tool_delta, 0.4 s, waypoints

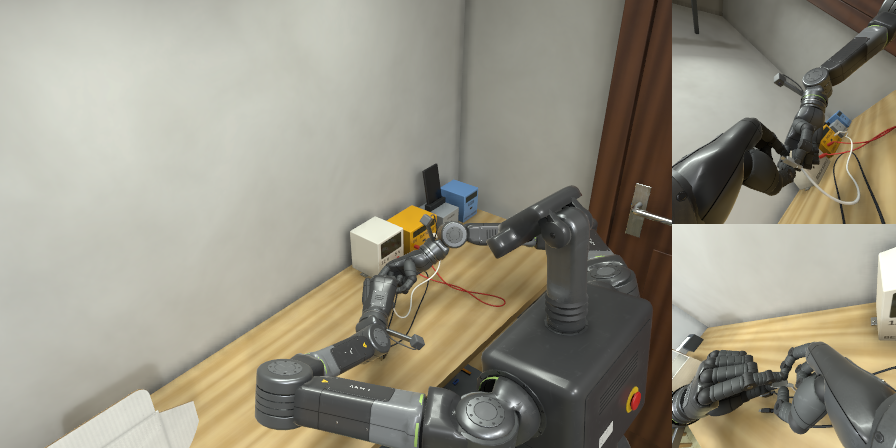R 69 905 1140, -40 44 -81, -80 27 54, 1, tips 16 34 106, 23 56 108, 6 45 63, -10 41 57, -22 41 51. L 64 887 1138, 10 55 83, -23 82 -52, 6, tips 15 -31 124, 16 -60 125, 7 -45 64, -10 -42 56, -22 -41 52. Base. Camera 1012, -4 52 86, 100 7 0

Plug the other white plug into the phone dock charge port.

R500500499500500500499t503512494i498488493m500500500r500500500l501499501 L499501493500500500508t500505500i499492500m500502507r500504507l501501507 B500500500
